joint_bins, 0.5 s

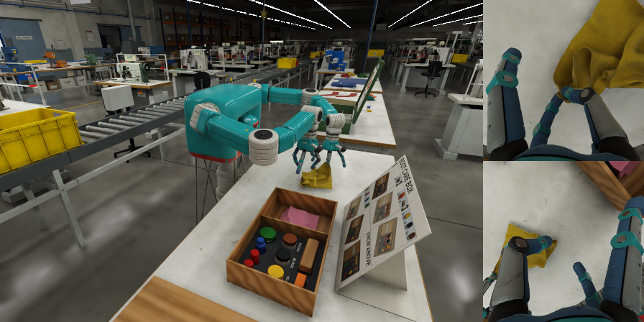R joints 76 43 -59 105 86 -100 -97, 434 -134 148, 0 0 -100, -99 14 0, 46, tips 0 -29 123, 93 0 112, 0 30 123, -96 0 108. L joints 85 31 -81 77 -90 81 -31, 515 93 71, 0 1 -100, -5 -100 -1, 0, tips 0 5 123, 75 0 122, 0 -8 123, -76 0 121. Torso joints 433. Base. Camera 555 -1097 616, -36 83 -43, 92 39 -1

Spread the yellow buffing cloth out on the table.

132 103 118 90 117 136 100 93 128 128 128 128 128 128 128 128 128 128 128 128 125 131 127 131 126 125 127 0 128 128 128 128 128 128 128 128 128 128 128 128 128 128 128 128
